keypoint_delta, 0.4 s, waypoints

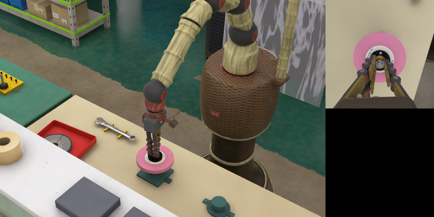R -28 1294 1382, -1 100 -1, 47 1 88, 19. Camera 1431, 0 62 79, 100 0 0

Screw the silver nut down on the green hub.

R500500501482499497519499503
